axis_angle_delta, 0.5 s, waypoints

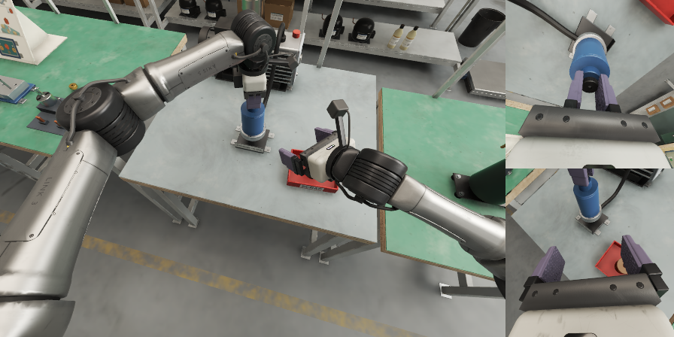R 516 -28 211, 57 63 -54, 74 -67 0, 94. L 653 125 184, 0 0 -100, -94 -34 0, 23. Camera 222 16 620, 45 12 -88, 25 -97 0

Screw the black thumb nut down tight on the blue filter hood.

right position: 0.0 0.0 0.0; rotation: -0.31 0.93 0.17 0.1
left position: 0.0 0.0 0.0; rotation: 0.00 0.00 -1.00 12.6; gripper: 0.0
